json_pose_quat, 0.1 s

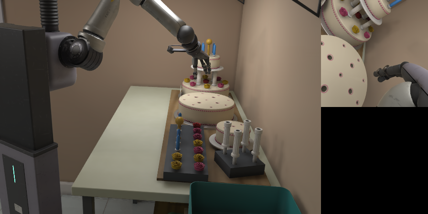R 440 -456 231, 4 -20 -98, 100 -7 6, 81, tips 13 -11 103, 20 89 104, 5 90 105, -9 34 55. Base. Camera -799 -1044 547, 80 51 -32, 54 -84 3
{"arm": {"position": [0.440, -0.456, 0.231], "rotation": [0.090, 0.731, 0.674, -0.054], "gripper": 0.081, "thumb": [0.013, -0.011, 0.103], "index": [0.020, 0.089, 0.104], "middle": [0.005, 0.090, 0.105], "ring": [-0.009, 0.034, 0.055]}, "base": [0.000, 0.000, 0.000]}

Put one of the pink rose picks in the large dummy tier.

{"arm": {"position": [0.377, -0.501, 0.234], "rotation": [0.043, 0.773, 0.633, -0.032], "thumb": [0.013, -0.010, 0.103]}}
